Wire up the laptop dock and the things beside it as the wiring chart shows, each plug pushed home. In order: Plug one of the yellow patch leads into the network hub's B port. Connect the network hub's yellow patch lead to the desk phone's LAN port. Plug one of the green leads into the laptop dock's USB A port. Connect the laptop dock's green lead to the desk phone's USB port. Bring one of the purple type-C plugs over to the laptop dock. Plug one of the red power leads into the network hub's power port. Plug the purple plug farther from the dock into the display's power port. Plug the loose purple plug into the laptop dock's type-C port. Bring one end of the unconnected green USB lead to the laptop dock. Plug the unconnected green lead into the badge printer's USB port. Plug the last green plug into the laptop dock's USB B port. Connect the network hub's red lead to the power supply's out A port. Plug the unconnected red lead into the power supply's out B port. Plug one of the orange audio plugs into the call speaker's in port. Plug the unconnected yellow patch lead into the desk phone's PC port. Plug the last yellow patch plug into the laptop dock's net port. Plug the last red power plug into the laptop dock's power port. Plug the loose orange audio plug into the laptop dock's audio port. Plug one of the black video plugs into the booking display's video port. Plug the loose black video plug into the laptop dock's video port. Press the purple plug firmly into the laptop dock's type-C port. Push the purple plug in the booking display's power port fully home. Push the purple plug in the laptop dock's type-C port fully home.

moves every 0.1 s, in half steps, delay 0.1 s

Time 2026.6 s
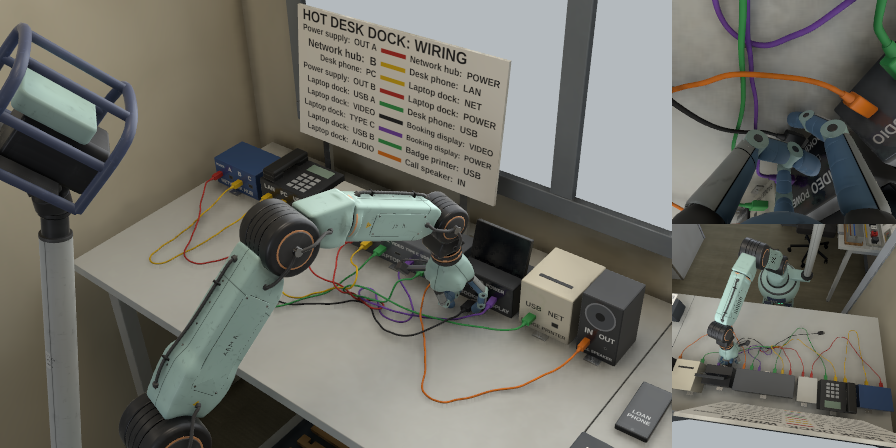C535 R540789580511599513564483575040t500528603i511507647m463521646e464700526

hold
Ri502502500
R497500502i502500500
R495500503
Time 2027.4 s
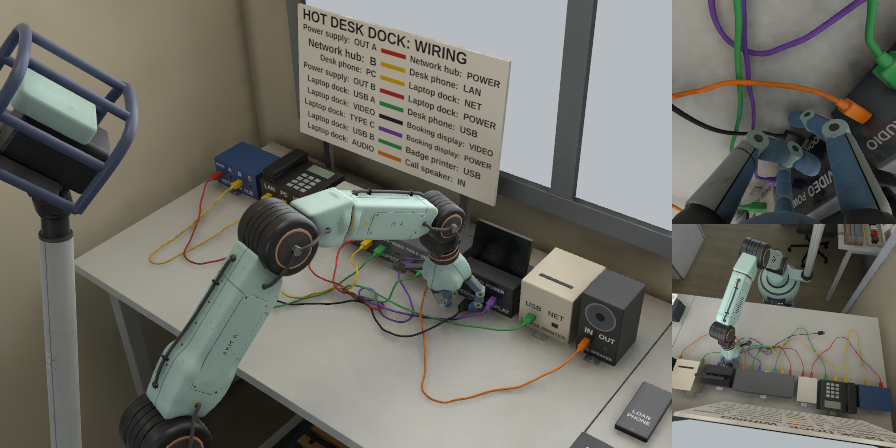C535 R538789581511599513564483575040t500528603i512507646m463521646e463700527

R493500504
R493500504
R495500503
hold
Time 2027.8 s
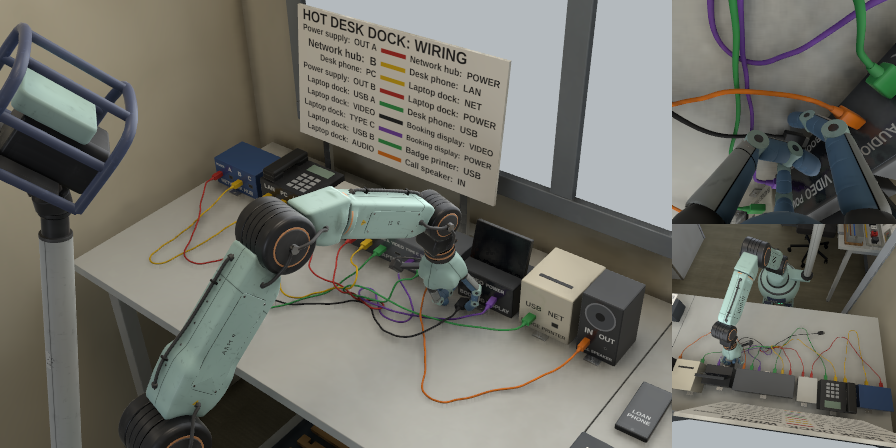C535 R537789582511598513564483575040t500528603i512507646m463521646e462699527

hold
hold
R500494500498500501500
R502490499
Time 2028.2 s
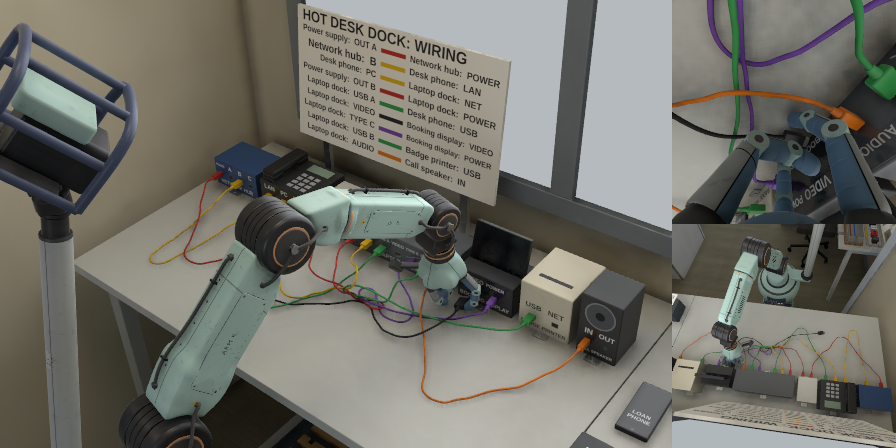C535 R537789582511599513564483575040t500528603i512507646m463521646e462699527

R502488499497500499500
R502486499
R502486499498500501500
R503486498498500504500
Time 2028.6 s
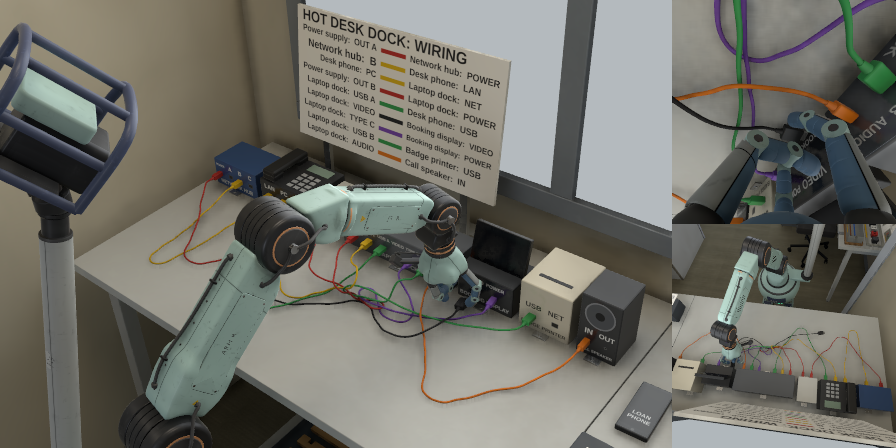C535 R537786581511599512564484575040t500528603i512507646m463521646e462699527

R503488498
R502490499498500501500
hold
R500498500
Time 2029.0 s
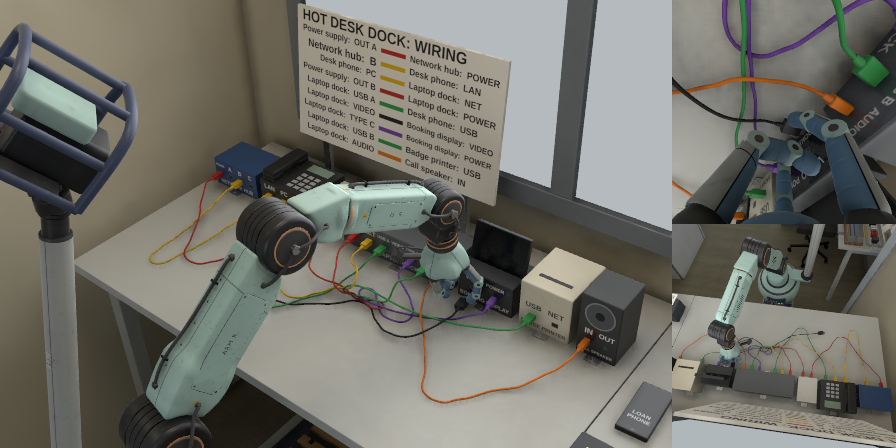C535 R538783581509599510565486575040t500528603i512507646m463521646e463700527

hold
hold
Ri508505500m515491501
hold
Ri507504500m514492500
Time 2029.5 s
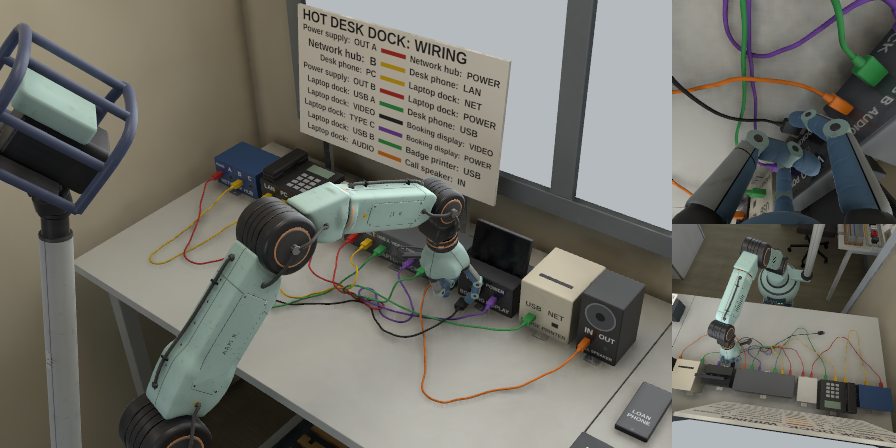C535 R538783581509599510565486575038t500528603i515509646m470517647e463700527

hold
hold
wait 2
Rm501500500
hold
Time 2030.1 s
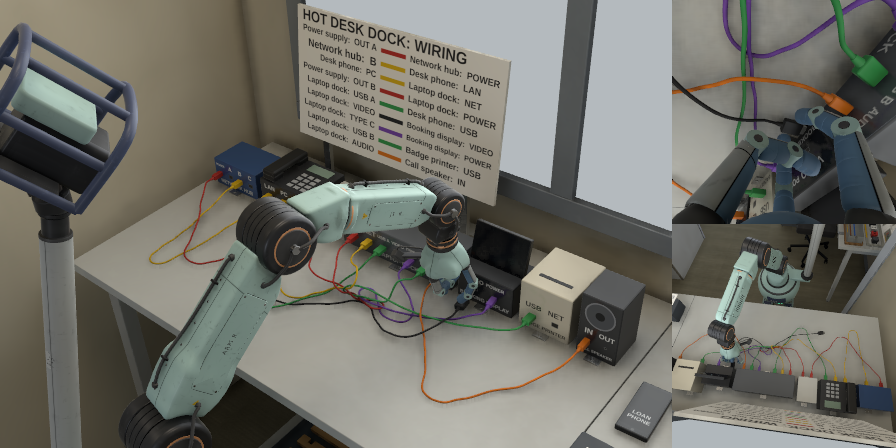C535 R538783581509599510565486575034t500528603i520512646m480512647e463700527

hold
hold
R503504498500496500500
R508508498500494500500
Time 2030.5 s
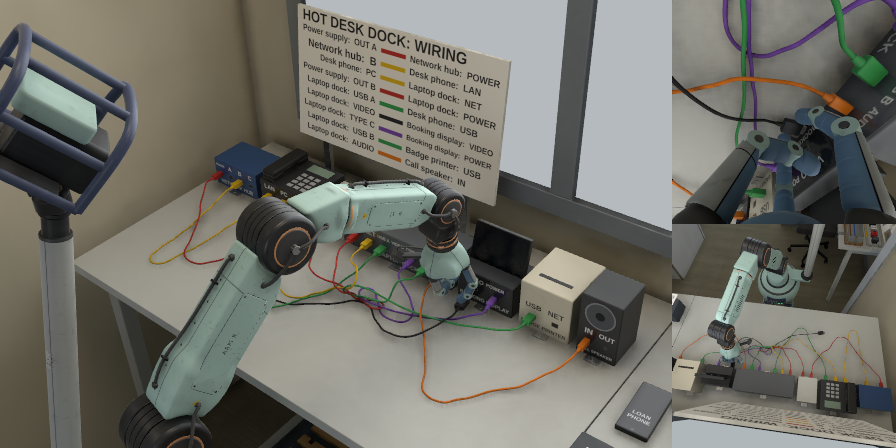C535 R538783581509599510564486575033t500528603i520512646m480512647e463700527

R512510497498492501500
R512510497498490501500
R512510497500490500500
R511510496500490500500
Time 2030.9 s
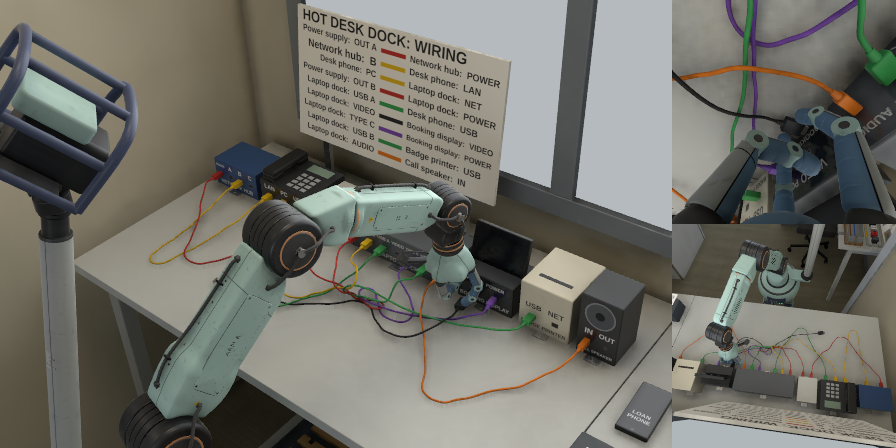C535 R540786580508599510559487580033t500528603i520512646m480512647e465702528

R511510496498492501500
R510508497498494501500
R504506500500496500500
hold
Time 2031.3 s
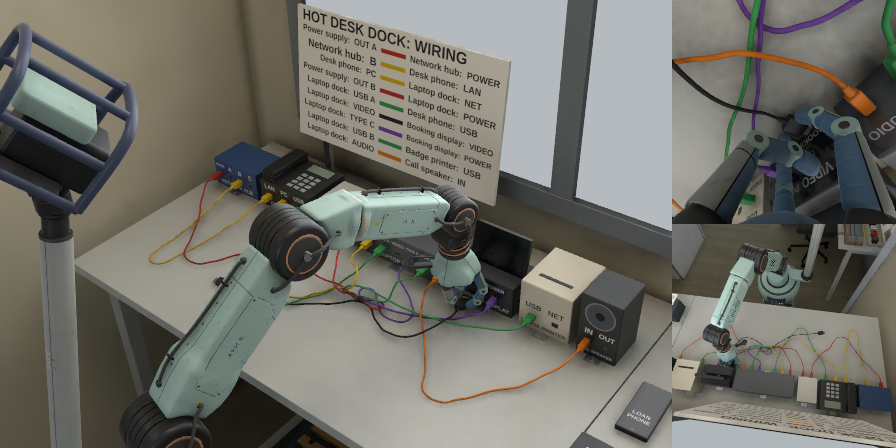C535 R542788580507599510555488583033t500528603i520512646m480512647e467704528

R500500500
hold
hold
R500502500
R502504499
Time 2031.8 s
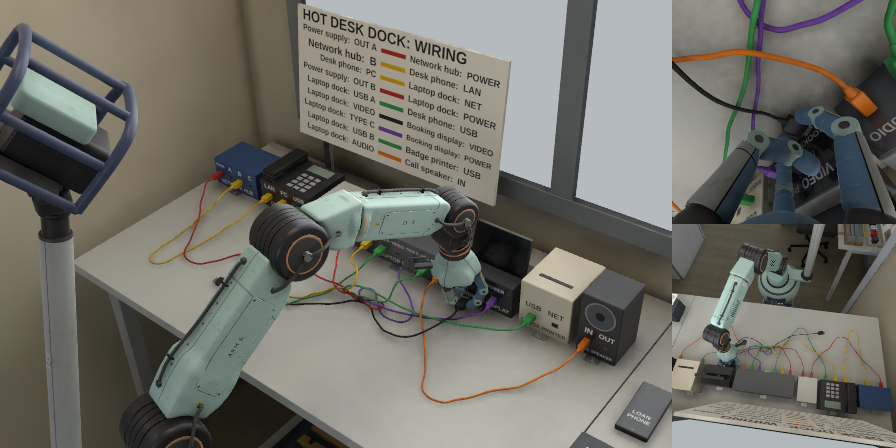C535 R542788580507599510554488583033t500528603i520512646m480512647e467704528

R502508499
R500508500
R500508500
R500508500
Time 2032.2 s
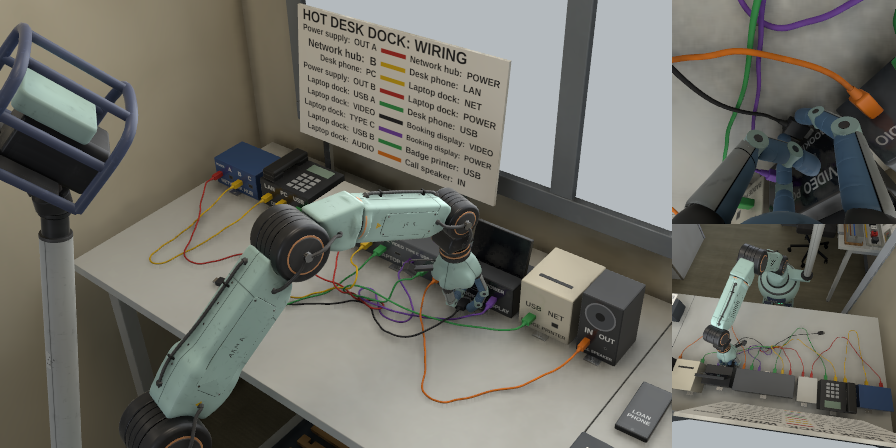C535 R542789580507599510554488583033t500528603i520512646m480512647e468704528

R500500500
Ri500499501
hold
hold
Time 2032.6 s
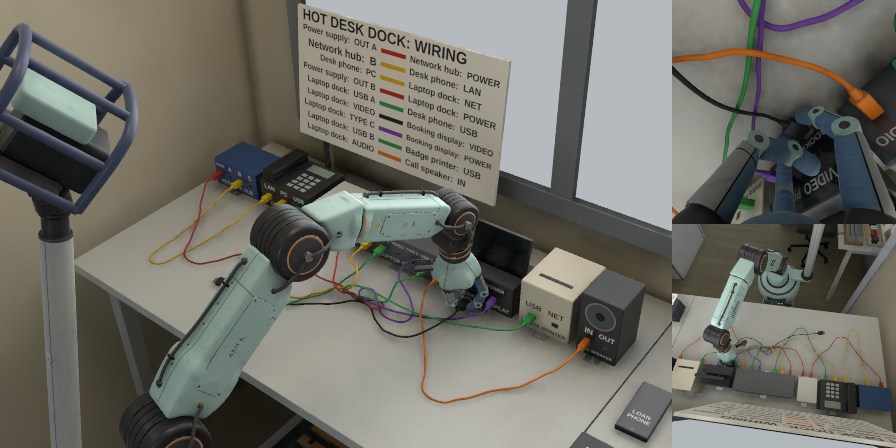C535 R542789580507599510554488583033t500528603i520511647m480512647e467704528

hold
hold
R500500500i500500499
R500498500
hold
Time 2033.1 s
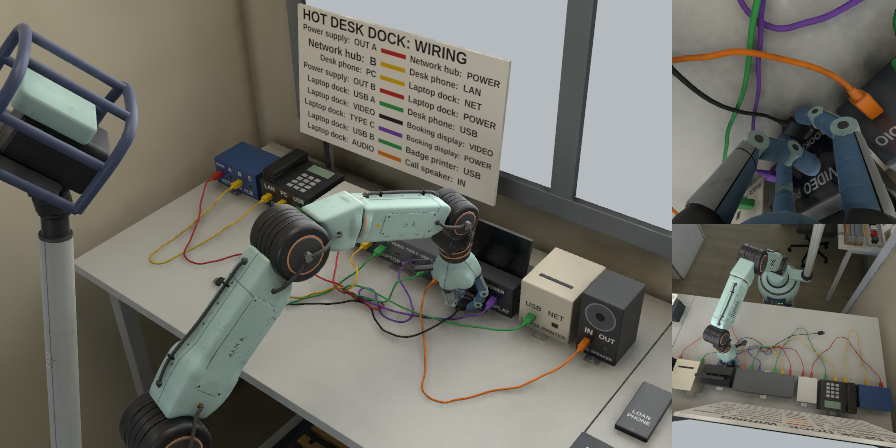C535 R542789580507599510554488583033t500528603i519511646m480512647e468704528

hold
hold
Ri492496501m508495500
hold
hold
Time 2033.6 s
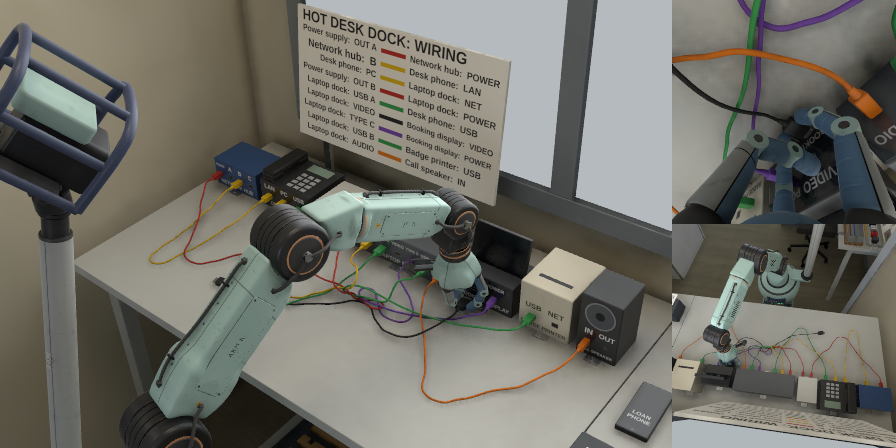C535 R542789580507599510554488583031t500528603i518511646m482511647e467704528

Ri490495498m510495498
Ri486493495m515494495
Ri483492493m519493492
Ri480493491m522494490
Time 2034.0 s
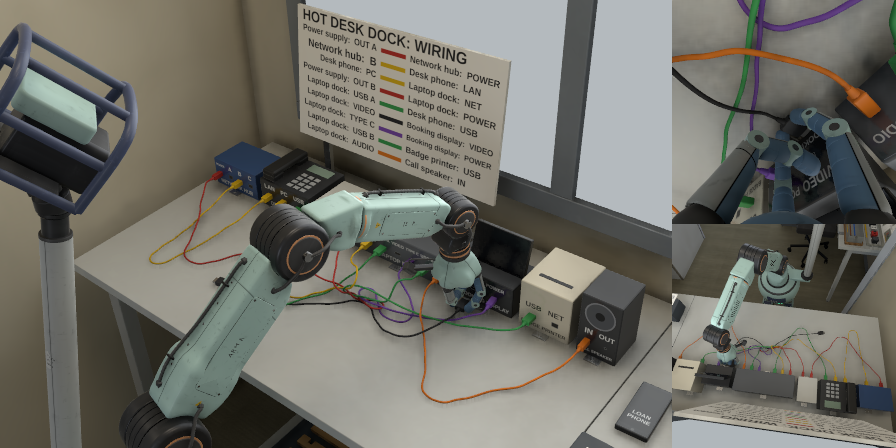C535 R543788580507599510554488583026t500528603i516507649m484507649e467704528

Ri477496488m524497487
Ri476499488m525500488
hold
hold
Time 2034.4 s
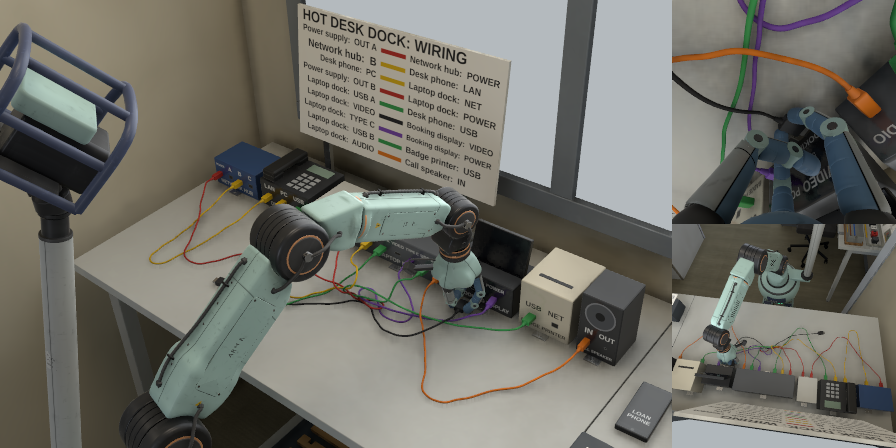C535 R542789580507599510554488583024t500528603i515504648m485505648e467704528

hold
R497496495
R494492490500502500500
R494488490502504499500
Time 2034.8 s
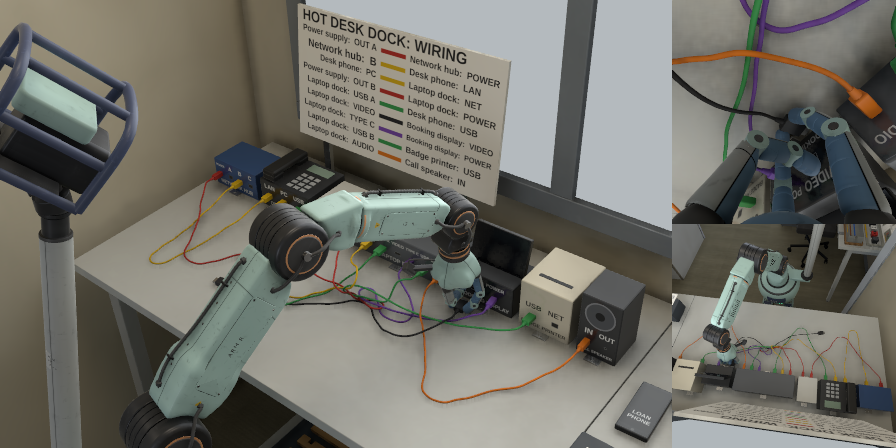C535 R542788579507599510555488583025t500528603i516505648m485507648e467704528

R497486490503506498500
R500482493507510496500
R504482495509512495500
R507482500509512495500
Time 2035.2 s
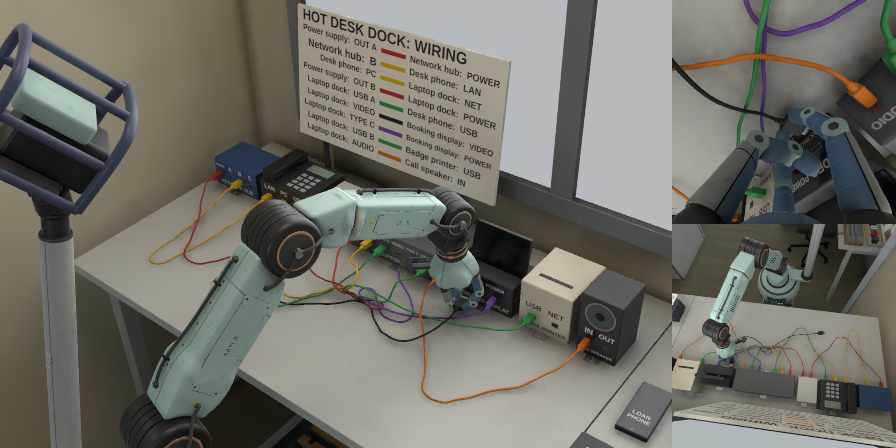C535 R542785577510599514559483579025t500528603i516505648m485507648e465700525

R507488500507510496500
R505492501502506496500
hold
hold
